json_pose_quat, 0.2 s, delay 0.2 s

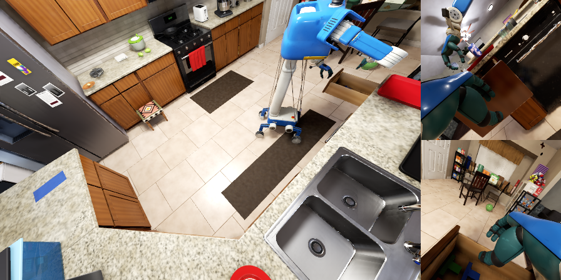R 467 59 249, -14 24 -96, 61 79 11, 36, tips 15 21 124, 21 72 125, 4 72 125. L 281 116 93, 35 -24 -91, -75 50 -42, 36, tips 15 -21 124, 21 -72 125, 4 -72 125. Base. Camera -358 -1478 1155, -27 48 -84, 95 28 -15
{"right": {"position": [0.467, 0.059, 0.249], "rotation": [0.106, -0.314, -0.939, -0.093], "gripper": 0.036, "thumb": [0.015, 0.021, 0.124], "index": [0.021, 0.072, 0.125], "middle": [0.004, 0.072, 0.125]}, "left": {"position": [0.281, 0.116, 0.093], "rotation": [0.103, -0.460, 0.861, -0.192], "gripper": 0.036, "thumb": [0.015, -0.021, 0.124], "index": [0.021, -0.072, 0.125], "middle": [0.004, -0.072, 0.125]}, "base": [0.000, 0.000, 0.000]}

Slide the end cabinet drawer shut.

{"right": {"position": [0.465, 0.043, 0.323], "rotation": [0.047, -0.315, -0.941, -0.119], "index": [0.021, 0.073, 0.125]}, "left": {"index": [0.021, -0.073, 0.125]}}
